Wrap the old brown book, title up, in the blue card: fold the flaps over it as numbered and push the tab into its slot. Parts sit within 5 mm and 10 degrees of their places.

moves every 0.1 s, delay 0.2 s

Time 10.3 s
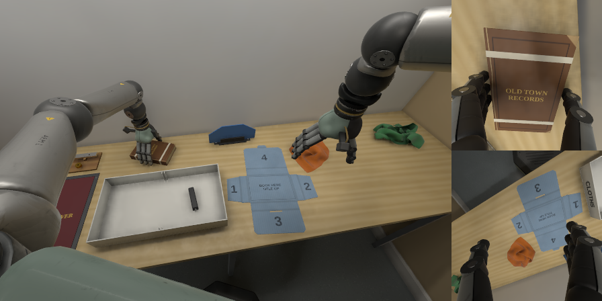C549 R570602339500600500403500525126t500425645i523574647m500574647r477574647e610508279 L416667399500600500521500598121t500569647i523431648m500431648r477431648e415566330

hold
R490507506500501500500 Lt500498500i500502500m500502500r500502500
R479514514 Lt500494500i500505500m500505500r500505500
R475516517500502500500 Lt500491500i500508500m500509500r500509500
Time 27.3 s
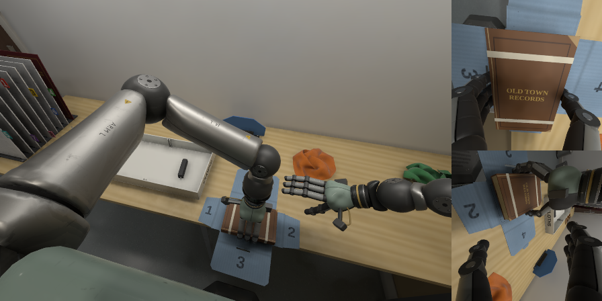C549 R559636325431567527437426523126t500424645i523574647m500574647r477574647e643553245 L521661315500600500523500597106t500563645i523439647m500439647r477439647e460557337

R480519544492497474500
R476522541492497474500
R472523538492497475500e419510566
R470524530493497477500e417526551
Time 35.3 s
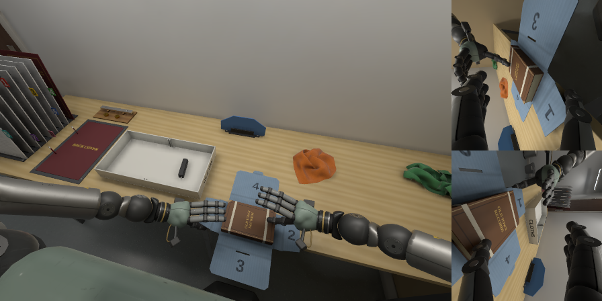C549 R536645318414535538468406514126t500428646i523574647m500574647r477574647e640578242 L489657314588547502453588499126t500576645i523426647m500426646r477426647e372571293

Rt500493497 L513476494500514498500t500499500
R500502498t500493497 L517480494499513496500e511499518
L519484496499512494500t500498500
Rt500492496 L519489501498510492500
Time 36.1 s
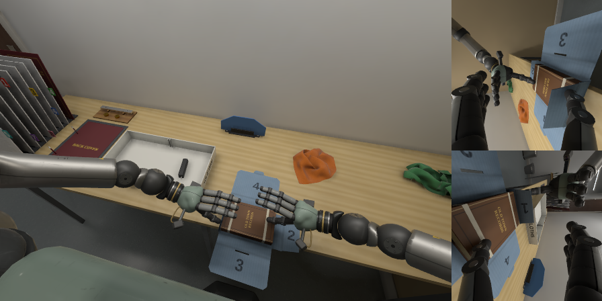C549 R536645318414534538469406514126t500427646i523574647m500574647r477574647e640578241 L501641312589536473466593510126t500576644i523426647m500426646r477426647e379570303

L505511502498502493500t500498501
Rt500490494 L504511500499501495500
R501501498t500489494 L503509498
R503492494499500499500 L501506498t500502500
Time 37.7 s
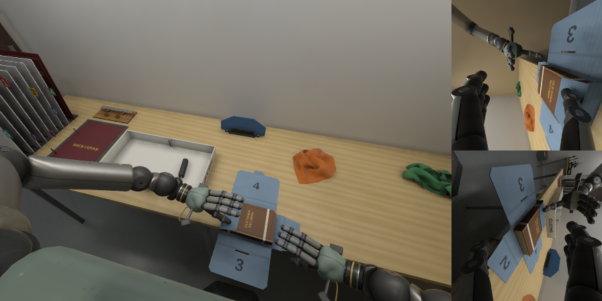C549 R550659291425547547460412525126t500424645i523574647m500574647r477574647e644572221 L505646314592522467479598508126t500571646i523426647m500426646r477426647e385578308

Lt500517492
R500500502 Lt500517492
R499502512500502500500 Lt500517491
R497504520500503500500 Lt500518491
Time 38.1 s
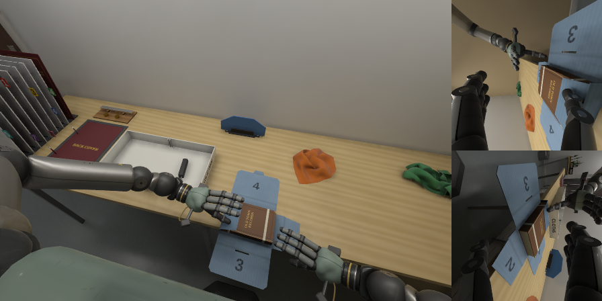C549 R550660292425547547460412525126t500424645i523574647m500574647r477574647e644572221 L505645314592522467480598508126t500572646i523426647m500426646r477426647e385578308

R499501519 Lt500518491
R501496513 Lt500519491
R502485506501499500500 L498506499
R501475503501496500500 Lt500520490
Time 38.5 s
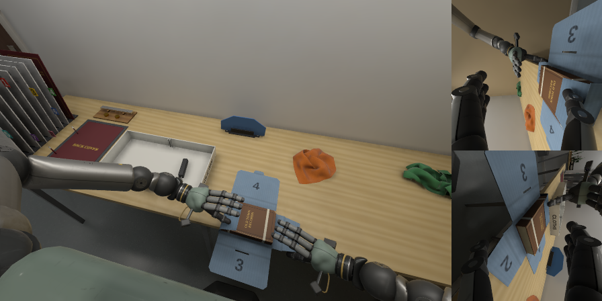C549 R550661299426547549461412526126t500424645i523574647m500574647r477574647e644574225 L505645314592522467480598508126t500573646i523426647m500426646r477426647e385578308

R500472504500494499500 Lt500520489
R498473508499493498500 L498507499t500520488
R492474516497493495500t500501500 Lt500521488
R485477523495493491500
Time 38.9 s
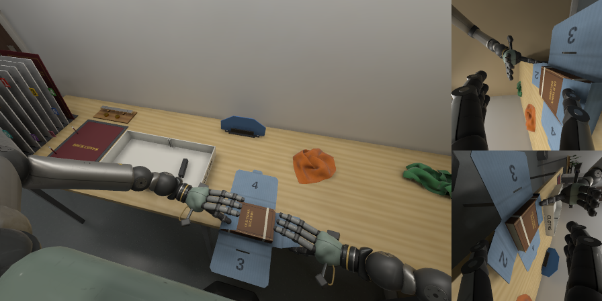C548 R550651301424548544459412524126t500424645i523574647m500574647r477574647e645569224 L505645314592522467480598508126t500573647i523426647m500426646r477426647e385578308

R479481529493494486500 Lt500522487
R475486534492496482500e489497565
R473494535491498479500e480495579 Lt500522487
R474503535490499477500e467493588 Lt500522487
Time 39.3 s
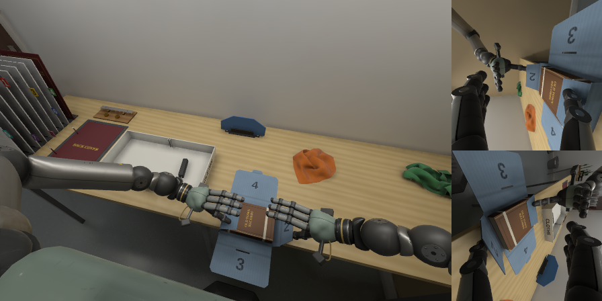C548 R545643310428560534446420526126t500424644i523574647m500574647r477574647e644568235 L505645314592522467480598508126t500573646i523426647m500426646r477426647e385578308

R475511531489500477500t500502501e456490587
R478517526490500477500e446488580 Lt500523487
R481522520490500476500
R484526515490500476500
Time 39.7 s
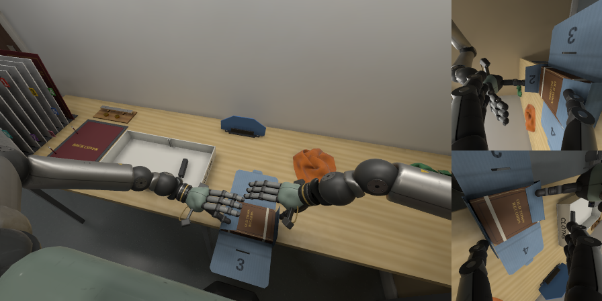C549 R534644324451584522424446535126t500424644i523574647m500574647r477574647e631565270 L505645313592522467480598508126t500574645i523426647m500426646r477426647e385578308

R487527510489500477500
R491526506490500479500 Lt500523486
R495521502493500485500
R498515500496500491500 L498507499
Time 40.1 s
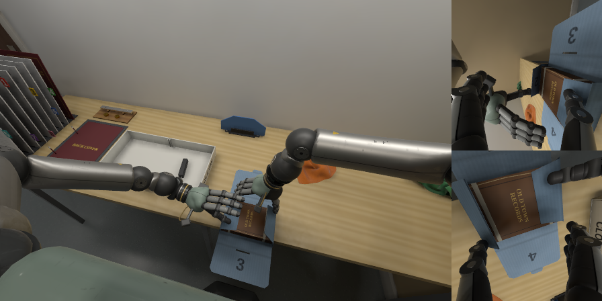C549 R528656331487599505410486542126t500423644i523574647m500574647r477574647e596562301 L506645313592521467480598508126t500574645i523426647m500426646r477426647e385578308

R501509499t500503502 L498501502500501502500t500524486
R502504498500499500500 L495496503500502503500
Rt500503502 L485493495501500505500t500521487
Rt500503501 L472493483503498508500t500517489
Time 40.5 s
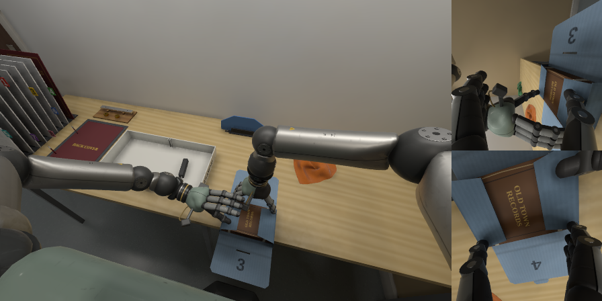C549 R527661332500600500410500543126t500424645i523575646m500574647r477574647e588562304 L506644313592521466481598508126t500576644i523426647m500426646r477426647e386578308

Ri500497501 L467502469504497511500t500511493
Ri500496501 L468513460504496513500t500505497
L480524457504496512500t500487508
R502503498500500501500 L492533459504497511500t500482511e496502493
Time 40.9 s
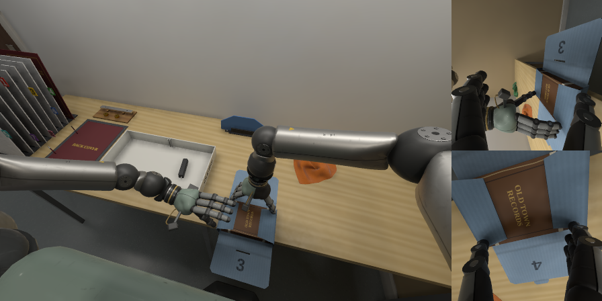C549 R527661332501600500409501542126t500425645i523575646m500574647r477574647e588562303 L494643305589534469468594511126t500595633i523426647m500426646r477426647e374569297

L501537469502498507500t500483509
L505534481501499503500t500490505
Rt500502500i500497502 L504522489
Lt500498501
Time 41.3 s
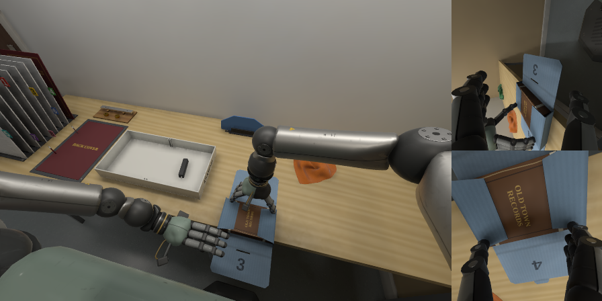C549 R527661332500600500409500543126t500425645i523574646m500574647r477574647e588562304 L491656291585546475456589513126t500581642i523426647m500426646r477426647e374571296

L501500499
hold
Rt500501501
L510500497500499501500
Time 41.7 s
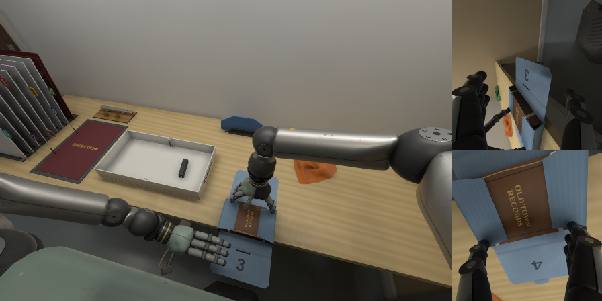C549 R527661332500600500409500542126t500425645i523575647m500574647r477574647e588562304 L492662288585547475456589514126t500576645i523426647m500426646r477426647e376574297

R501504498 L523501493500497501500
Ri500497501 L526499492500497500500
L519494494
L511485497
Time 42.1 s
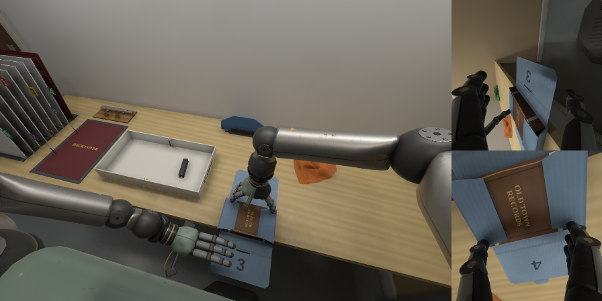C549 R527661332500600500409500542126t500424645i523574647m500574647r477574647e589563304 L496662287585547476455588513126t500576645i523426647m500426646r477426647e378577299

L505475498
Ri500497501 L503468502
L503464507499500498500t500498501
L504465515499500497500t500497502e494482500
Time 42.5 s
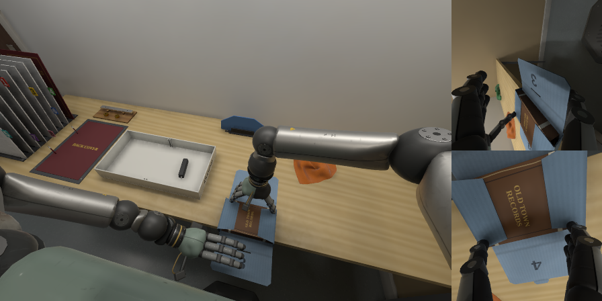C549 R527661332500600500409500542126t500424645i523574647m500574647r477574647e589562303 L502656286585547478454588512126t500577644i523426647m500426646r477426647e379577299

L504468522499500496500
L505476528499501495500t500496502
L506484530498502494500t500496502
L506491530498502493500t500496501
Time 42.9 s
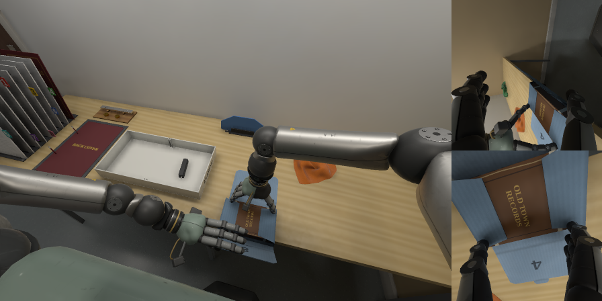C549 R527661332500600500409500542126t500424645i523574647m500574647r477574647e588563304 L503642292587544477458590511126t500578644i523426647m500426646r477426647e376570298

L505498528499502493500t500497501
L505503525499502494500
L505507521499502495500
L504511519500502495500
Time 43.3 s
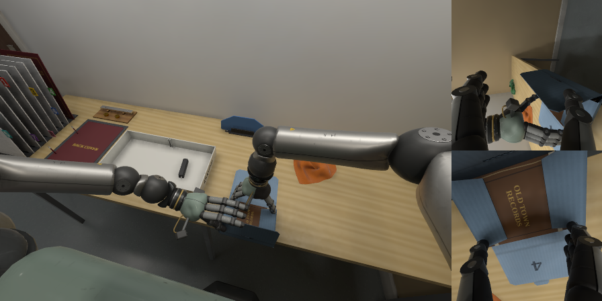C549 R527661332500600500409500542126t500424645i523574647m500574647r477574647e588563304 L505637307590533473468594509126t500574646i523426647m500426646r477426647e379571303

Rt500503501 L503514516500502495500
L502513511500502496500t500502499
L502513506500501497500t500504499
L502512503t500505498e508506506
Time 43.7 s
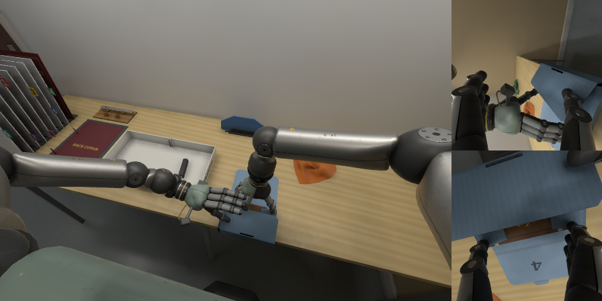C549 R527661332500600500409500542126t500424645i523574647m500574647r477574647e588563304 L506641314591527470474596508126t500572647i523426647m500426646r477426647e383574306

L501511501t500505498
R501498498e500492501 L500509500t500506497
R501491498e498482503 Lt500510496
R502485508502497504500t500501501e506482500 Lt500514495
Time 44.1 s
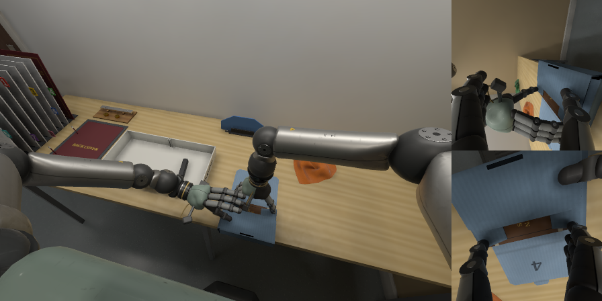C549 R527661332500600500409500542126t500424645i523574646m500574647r477574647e588563304 L506645316592524469477597508125t500569648i523426647m500426646r477426647e386577309

R503481522504492509500t500499500i500501500 Lt500516493
R505483530504491513500i500502499 Lt500518492
R506488533504491515500t500499499 Lt500519491
R506492531503492515500 Lt500521490
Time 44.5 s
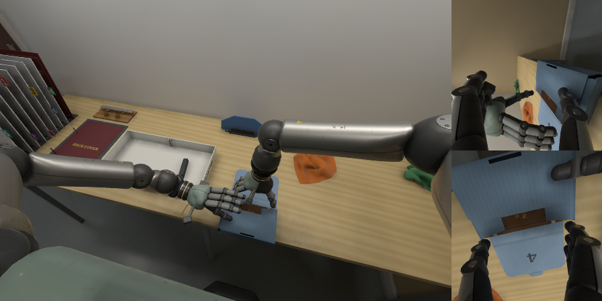C549 R527655336494600503407493537126t500426646i523572648m500574647r477574647e592555303 L506646316592524469477597508123t500566649i523426647m500426646r477426647e386577309

R506493531503492515500 Lt500521490
R506493530504492515500t500499500i500501500 L501505499t500522489
R506494529504492515500 Lt500523489
R507497529504493514500 Lt500524488
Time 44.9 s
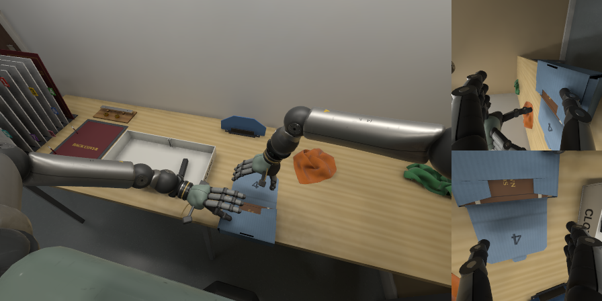C549 R529650353469595506408468522126t500425645i523573647m500574647r477574647e602557299 L506645316592524469477597508125t500569647i523426647m500426646r477426647e386577309

R509500530503493514500 Lt500525487
R508506530502494512500 Lt500525487
R508515530501495509500 Lt500526486
R505514521501497506500 Lt500527485
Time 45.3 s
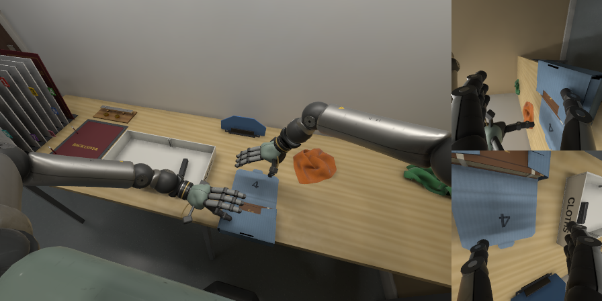C549 R531649365451587506414451511126t500424645i523574647m500574647r477574647e602560298 L506645316592524469477597508126t500570647i523426647m500426646r477426647e386577309

R502505508
Lt500528484
Lt500529483
Lt500529482
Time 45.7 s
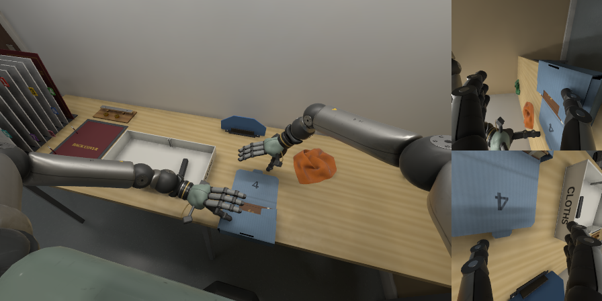C549 R533653373443582504418442506126t500424645i523574647m500574647r477574647e594565301 L507645316592524468477597507126t500571647i523426647m500426646r477426647e386577308

Lt500530482
R501500500
R502500500
hold
hold
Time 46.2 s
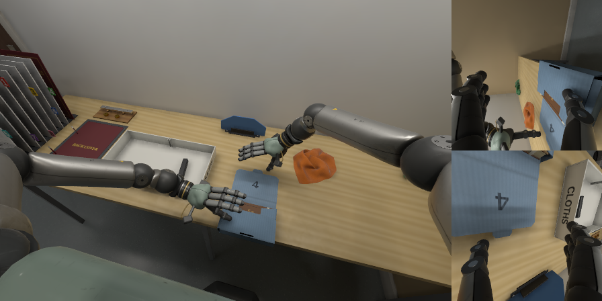C549 R533653373443582504418443506126t500424645i523574647m500574647r477574647e594565301 L507644316592524468478597508126t500573646i523426647m500426646r477426647e386577309

R501506498
R501511496
R500510495
R500506496
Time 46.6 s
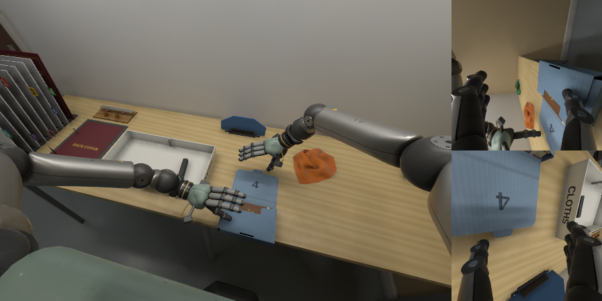C549 R534654373443582504418443506126t500424645i523574647m500574647r477574647e594565301 L507644316592524468478597507126t500572646i523426647m500426646r477426647e386577309

R499502495
R499500494 Lt500528483
R500497496
R500494498
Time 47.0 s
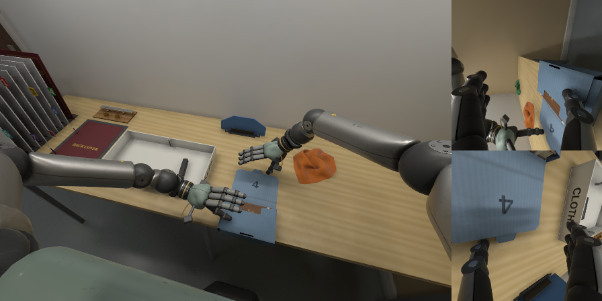C549 R533657372443582505418443506126t500424645i523574647m500574647r477574647e595567301 L507644316592524468478597508126t500572646i523426647m500426646r477426647e386577309

R500490498
R500486497
R500482495 Lt500527484
R499478493
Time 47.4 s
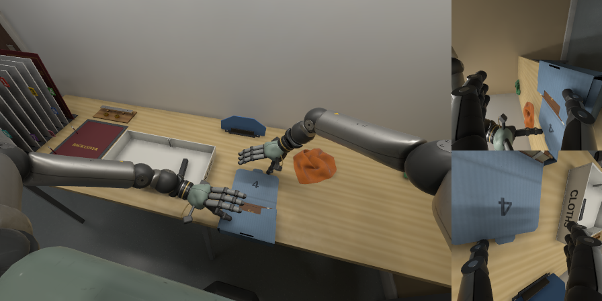C549 R533655371443582505418443506126t500424645i523574647m500574647r477574647e597566300 L507644316592524468478597507126t500572645i523426647m500426646r477426647e386577309

R498475491 Lt500526485
R498475488t500501500
R497476484 Lt500525486
R496477481
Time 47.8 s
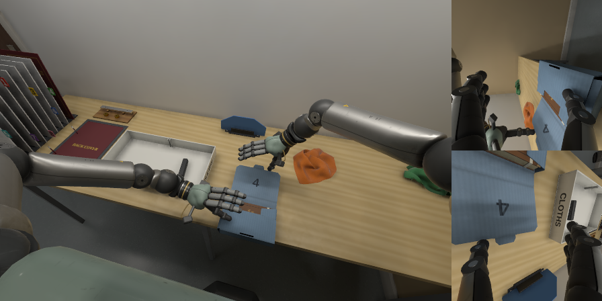C549 R533645369443582505418443505126t500424645i523574647m500574647r477574647e601561298 L507645316592524468478597507126t500572645i523426647m500426646r477426647e386577309

R495479479t500501500e514490493 Lt500524487
R495481478e514491491
R494485477e513495491 Lt500523488
R495487479
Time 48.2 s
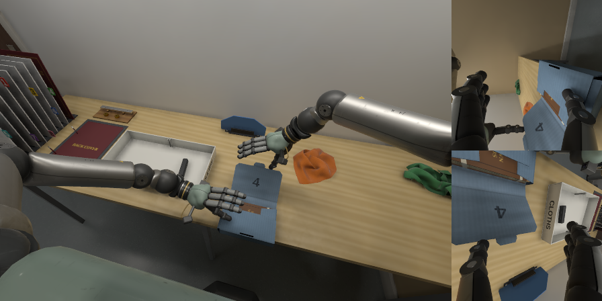C549 R531635362443582505418443505126t500424645i523574647m500574647r477574647e608556294 L507645316592524468478597507126t500572645i523426647m500426646r477426647e386577309

R498487491 Lt500522489
R502489508 Lt500522489
R504498526 Lt500521489
R503510538
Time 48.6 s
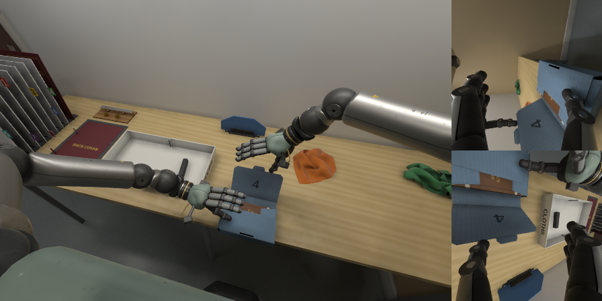C549 R529629355443582505418443506126t500425645i523574647m500574647r477574647e613554292 L506645316592524468477597508126t500572646i523426647m500426646r477426647e386577309

R498521542 Lt500522489
R492530541 Lt500522489
R486533533 Lt500521490
R484529523
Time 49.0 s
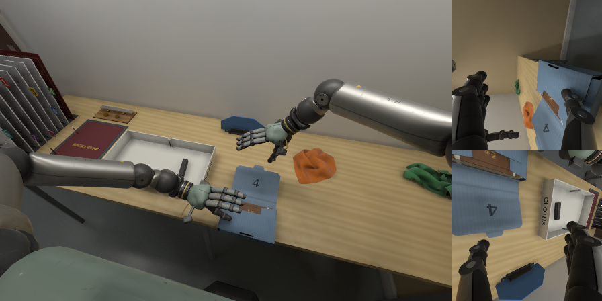C549 R530632370443582504418443506126t500425645i523574647m500574647r477574647e601554299 L506645316592524468477597508126t500571646i523426647m500426646r477426647e386577309

R489518512 Lt500522489
R497505504
hold
Lt500523488
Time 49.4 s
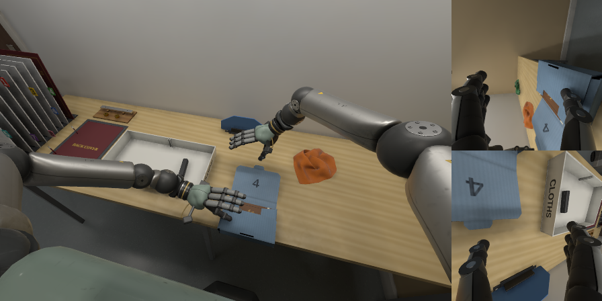C549 R524644380443582504418442506126t500425645i523574647m500574647r477574647e582561305 L507645316592524468477597507126t500570647i523426647m500426646r477426647e386577308

hold
hold
R500500498 Lt500523488
R500500498
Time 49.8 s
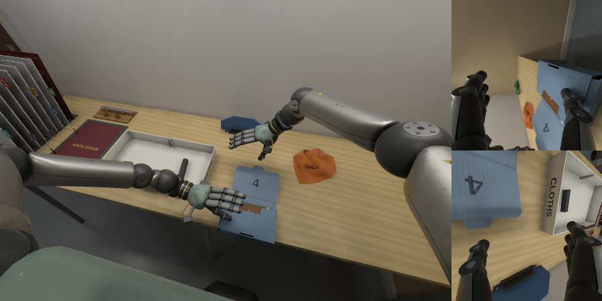C549 R524644381443582504418443506126t500425645i523574647m500574647r477574647e582561306 L506645316592524468477597508126t500570647i523426647m500426646r477426647e386577309

Lt500524487
hold
hold
R499505493
R498509488
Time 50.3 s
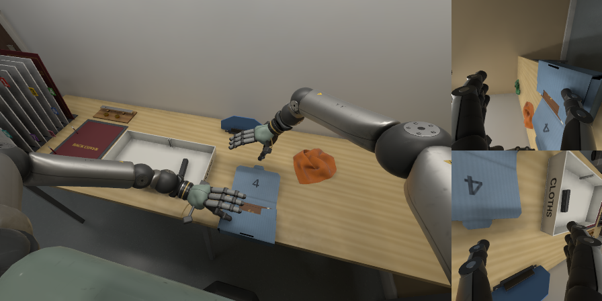C549 R524644381443582504418443506126t500425645i523574647m500574647r477574647e582561306 L507645316592524468477597508126t500571646i523426647m500426646r477426647e386577309

R499507489
R499501491
R499495492
R499491493 Lt500523488
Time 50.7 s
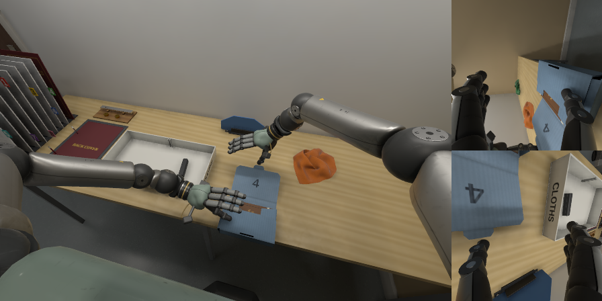C549 R523647376443582504418443506126t500425645i523574647m500574647r477574647e587563304 L506645316592524468477597508126t500571646i523426647m500426646r477426647e386577309

R499491493t500499500
R499492492
R499495492
R499500493 Lt500523489
